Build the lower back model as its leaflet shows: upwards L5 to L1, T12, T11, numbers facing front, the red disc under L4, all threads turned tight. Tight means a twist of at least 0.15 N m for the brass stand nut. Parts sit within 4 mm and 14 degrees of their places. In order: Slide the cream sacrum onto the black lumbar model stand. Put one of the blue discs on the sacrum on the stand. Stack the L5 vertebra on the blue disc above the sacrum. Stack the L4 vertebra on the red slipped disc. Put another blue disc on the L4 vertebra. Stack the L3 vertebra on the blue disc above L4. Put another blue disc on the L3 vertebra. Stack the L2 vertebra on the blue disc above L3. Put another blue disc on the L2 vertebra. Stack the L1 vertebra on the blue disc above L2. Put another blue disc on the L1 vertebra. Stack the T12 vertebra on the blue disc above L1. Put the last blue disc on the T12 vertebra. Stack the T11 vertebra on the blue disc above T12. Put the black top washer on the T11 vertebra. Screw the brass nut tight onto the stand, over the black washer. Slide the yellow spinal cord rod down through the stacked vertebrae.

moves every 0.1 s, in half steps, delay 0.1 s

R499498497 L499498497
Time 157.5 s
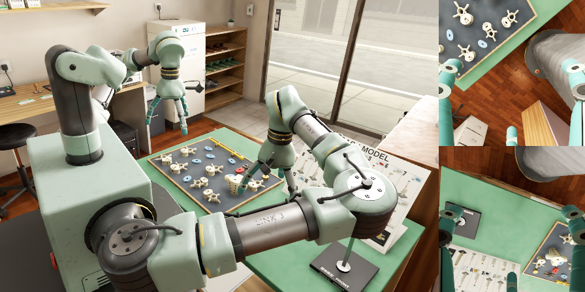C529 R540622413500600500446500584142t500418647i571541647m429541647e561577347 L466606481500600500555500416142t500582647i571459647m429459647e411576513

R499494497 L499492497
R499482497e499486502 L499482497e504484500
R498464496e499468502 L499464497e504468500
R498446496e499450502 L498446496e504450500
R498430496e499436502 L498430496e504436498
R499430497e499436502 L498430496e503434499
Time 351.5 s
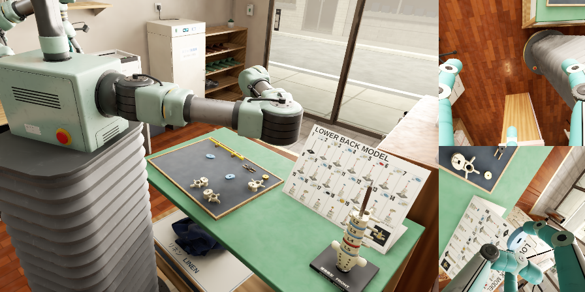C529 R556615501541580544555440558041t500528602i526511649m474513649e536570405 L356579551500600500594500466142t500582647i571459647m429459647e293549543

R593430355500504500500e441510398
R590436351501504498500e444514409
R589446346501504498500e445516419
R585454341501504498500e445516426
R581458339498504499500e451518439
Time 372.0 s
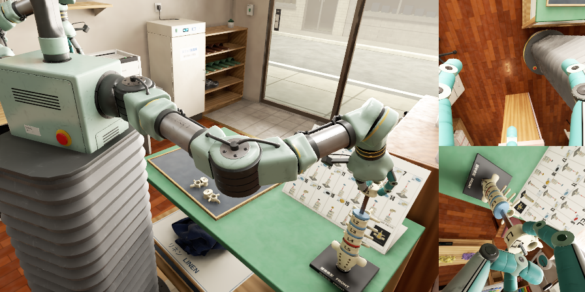C529 R598613404536588530564453561040t500528602i526511648m475511649e512575369 L357579551500600500594500466142t500582647i571459647m429459647e293549543

R496580500514500485500e466584491
R496580500
R497570501
R498550499
R497530498
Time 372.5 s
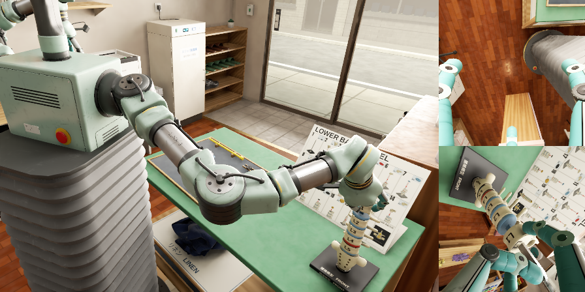C529 R598627404543582537560443557040t500528602i526511648m475511649e506590366 L357579551500600500594500466142t500582647i571459647m429459647e293549543

R497514498
hold
hold
hold
Ri509505500m491505500
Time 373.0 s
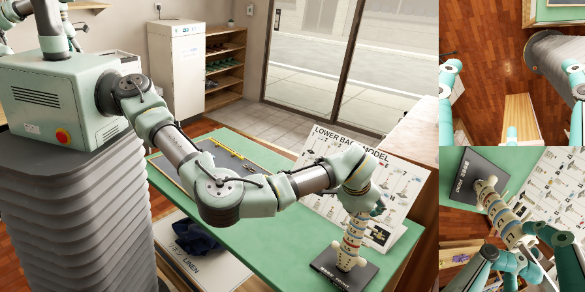C529 R598631404543582537560443557040t500528602i526511648m475511649e505592367 L357579551500600500594500466142t500582647i571459647m429459647e293549543

Ri510506500m490506500
Ri510506500m490506500
Ri507505499m492505499
Ri502503499m498503498
Ri499502499m501502498
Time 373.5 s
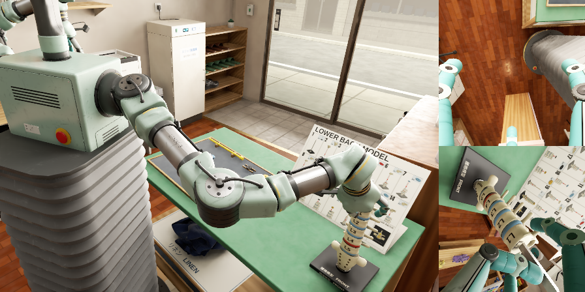C529 R598631404543582537560443557056t500528602i536517648m464518649e505592367 L357579551500600500594500466142t500582647i571459647m429459647e293549543

hold
Ri498501499m501501499
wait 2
R491492492
R480484483
R463472465
R447462453
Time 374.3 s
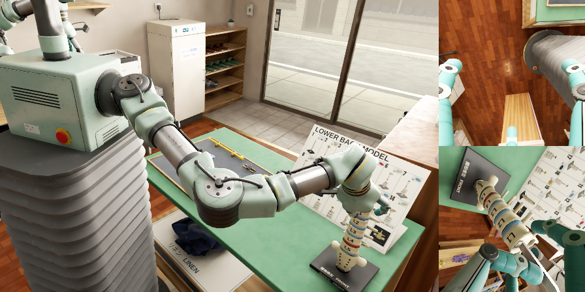C529 R597630404543582537560443557055t500528602i534519647m466520647e504592366 L357579552500600500594500466142t500582647i571459647m429459647e293549543

R432450443e440484456
R421442449500498500500e436482455
R428440491499496502500
R438446544497494505500
R452454607493492507500
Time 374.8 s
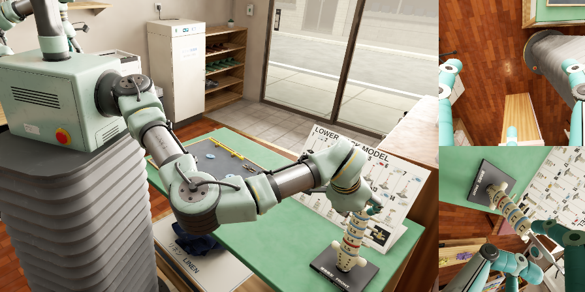C529 R586622395543582537560443557055t500528602i534519647m466520647e494589358 L356579551500600500594500466142t500582647i571459647m429459647e293549543

R462464648491490511500e544442516
R463470673491490511500e567440532
R459476679490488513500e580440545
R450484679488488511500e582440551
R438490676488488511500e587444564
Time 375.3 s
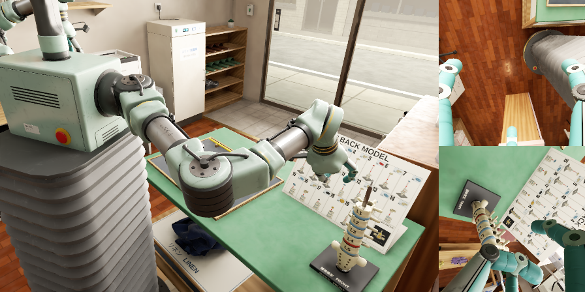C529 R578615421536587535559450563055t500528602i534519647m466520647e501578361 L357579552500600500594500466142t500582647i571459647m429459647e293549543

R429498675488488511500e589448577
R423502673488488511500e593458586
R419514671488488511500e596464602
R415524666488486511500e597480617
R415534664487486513500e596492633
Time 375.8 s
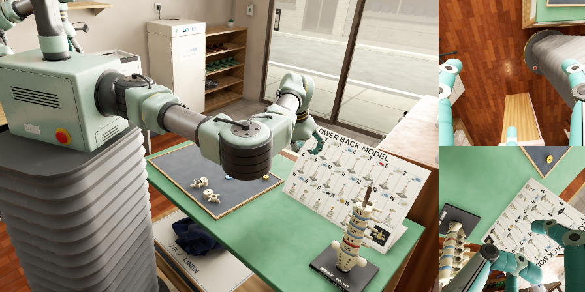C529 R565615454526592529557461572055t500528602i534519647m466520647e518568375 L356579551500600500594500466142t500582647i571459647m429459647e293549543

R414544661485486512500
R415554659485486512500
R417564656486488510500
R417572653486488510500
R419578650486488510500
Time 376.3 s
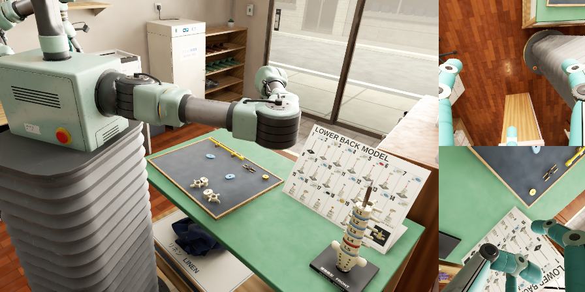C529 R550624485516596522553472580055t500528602i534519647m466520647e535568402 L357579552500600500594500466142t500582647i571459647m429459647e293549543

R418584647488488509500
R417588644488488509500
R416590643489488507500
R414590642489490507500
R411590640489490507500e472552681
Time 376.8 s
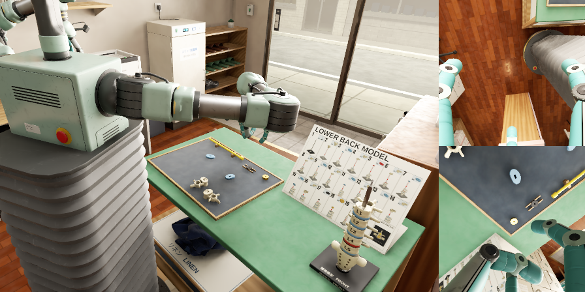C529 R535640514509599514548483586055t500528602i534519647m466520647e542576436 L356579552500600500594500466142t500582647i571459647m429459647e293549543

R407590635489490507500
R400590631490490505500
R394590625490490505500
R389590622491492506500
R387590618492492505500
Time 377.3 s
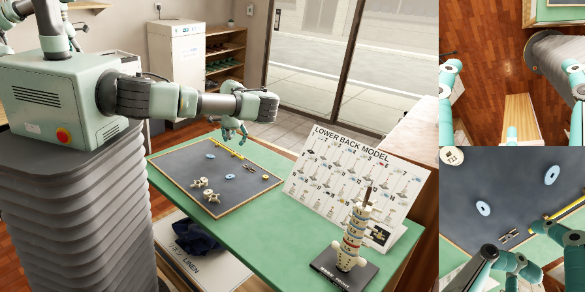C529 R517658540503600506543493590055t500528602i534519647m466520647e535587469 L356579552500600500594500466142t500582647i571459647m429459647e293549543

R396588607492492505500
R411586591493494503500
R438572562
R463556536499498502500
R483532516500498500500
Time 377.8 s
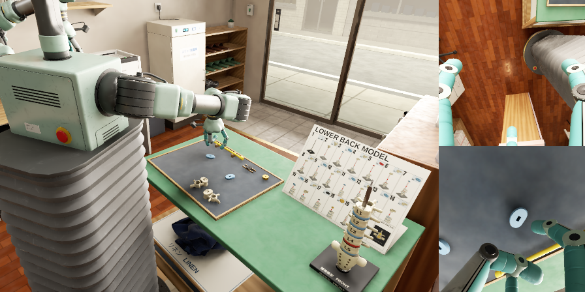C529 R498676560500600500539500592055t500528602i534519647m466520647e517598494 L356579552500600500594500466142t500582647i571459647m429459647e293549543

R495516504
hold
hold
hold
hold
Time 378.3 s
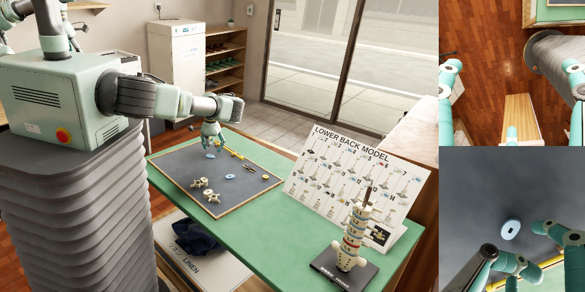C529 R496680562500600500539500592055t500528602i534519647m466520647e513601496 L356579552500600500594500466142t500582647i571459647m429459647e293549543

hold
hold
R503498495
hold
hold
hold
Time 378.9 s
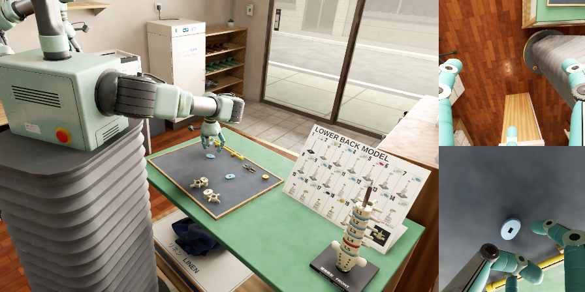C529 R496680562500600500539500592055t500528602i534519647m466520647e513601496 L356579552500600500594500466142t500582647i571459647m429459647e293549543

hold
Rt500477520i495497489m506497489
Rt500448530i497498489m504498489
Rt500447525i496498489m504498489
Ri499499494m501499494
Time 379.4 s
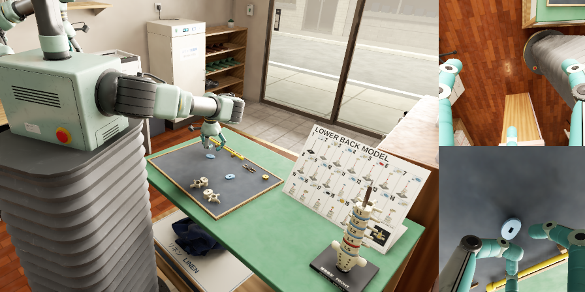C529 R496680562500600500539500592032t500495627i529517637m471517637e513601496 L356579552500600500594500466142t500582647i571459647m429459647e293549543

Rt500483504
hold
R501502498t500496501
R501512498t500499499
R499528497500498500500
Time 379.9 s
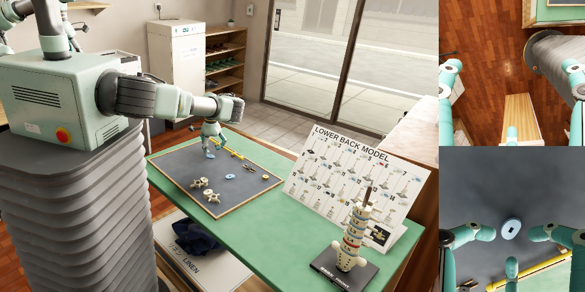C529 R497680562500600500539500592048t500468634i528516633m472516633e513601496 L356579552500600500594500466142t500582647i571459647m429459647e293549543

R499544497
R500550496
R499544497
R499530497
hold
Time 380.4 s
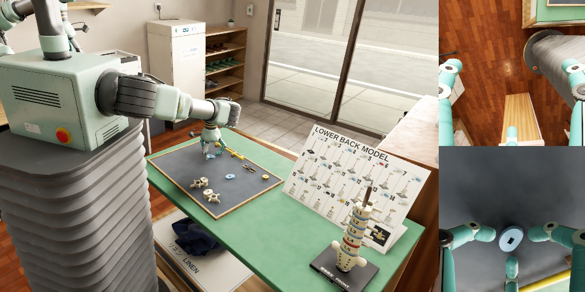C529 R497688562500600500538500593048t500468633i528516633m472516633e510605497 L356579552500600500594500466142t500582647i571459647m429459647e293549543

hold
hold
hold
Rt500504500i496498500m504498500
hold
Ri495498500m504498500
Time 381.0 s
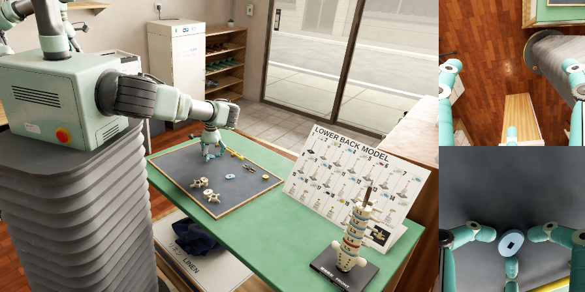C529 R496690562500600500538500593045t500470633i526515633m474515633e509607497 L356579552500600500594500466142t500582647i571459647m429459647e293549543

Rt500502500i495498500m505497500
Rt500507500i496498500m505497500
Rt500506500i496497500m505497500
Ri496497500m505497500
Rt500498499i499499499m501499499
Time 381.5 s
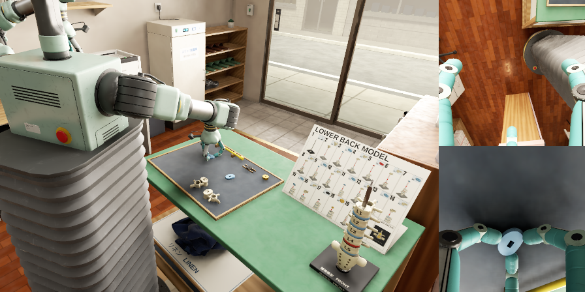C529 R496690562500600500538500593031t500477633i520512633m480511633e509607497 L356579552500600500594500466142t500582647i571459647m429459647e293549543

R502498497t500501498i496498497m504498497
Rt500504497i493496496m507496495
Rt500507496i491495495m509495494
Ri493496496m508495496
R499488497
R499476497t500506498i493495496
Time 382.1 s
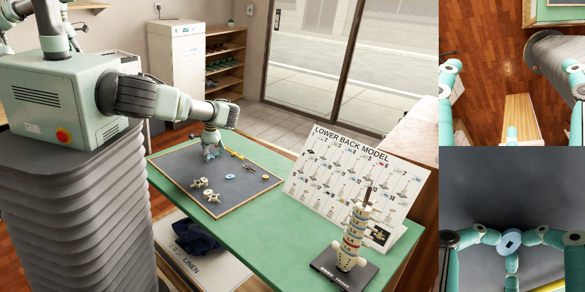C529 R497690562500600500538500593028t500476632i519511632m482511632e510607497 L356579552500600500594500466142t500582647i571459647m429459647e293549543

R504452493
R511426483
R528404463500502500500
R548392434500504500500
R571388408500506500500
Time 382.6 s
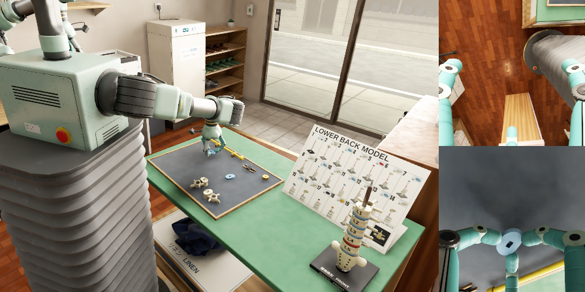C529 R498681560500600500538500593028t500476632i519511632m482511632e514602494 L356579552500600500594500466142t500582647i571459647m429459647e293549543

R587388387500508500500
R593388377499510502500
R595388370499512502500
R590386367499512502500
R586386365499512502500i494494495m506494495
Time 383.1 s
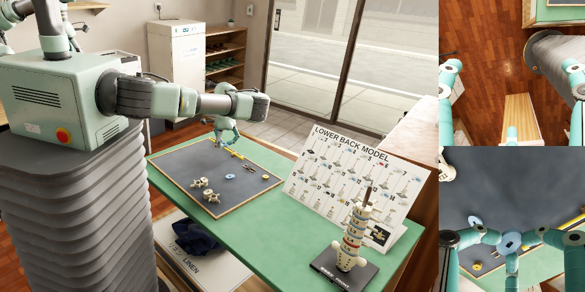C529 R513660541500600501543499590028t500476632i518511632m482511632e533588474 L356579552500600500594500466142t500582647i571459647m429459647e293549543

R582386365499512502500
R581386362497512501500
R581386362498512499500
R581386362498512499500
R583386363500512500500
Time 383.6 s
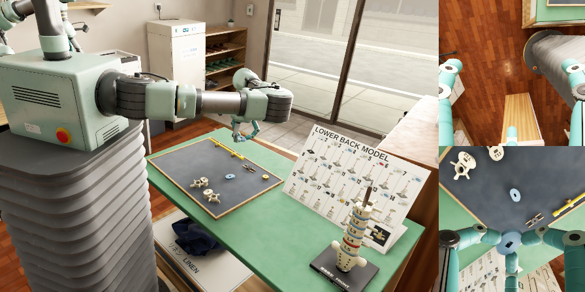C529 R529639516500600501550499587028t500476632i518511632m482510632e542575446 L356579552500600500594500466142t500582647i571459647m429459647e293549543

R584388364499514502500
R590394363499514502500
R596400364497514501500i495493496
R602406363497514501500
R604412362498514499500
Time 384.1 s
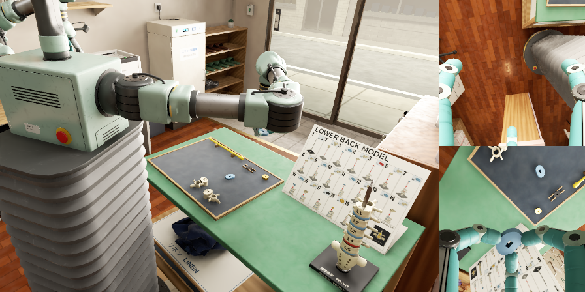C529 R546619490500600501557499582028t500476632i519511632m482510632e541569420 L356579551500600500594500466142t500582647i571459647m429459647e293549543

R608420360500514500500
R610430357500512500500
R612440353500512500500
R613448352498512499500
R610456349498512499500
